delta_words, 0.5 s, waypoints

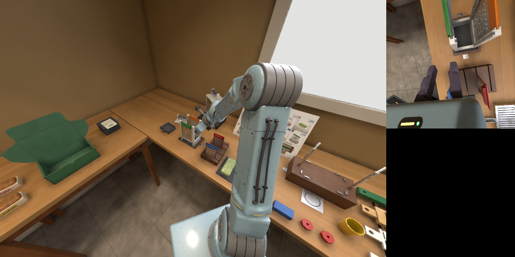R 36 500 575, -45 83 33, 59 -1 81, 27. Base. Head -17 41. Camera 706, 0 66 75, 100 0 0

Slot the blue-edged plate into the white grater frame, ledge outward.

R right 83 down 29 near 76 tipnear 3 ccw 1 tipright 3 B500500500
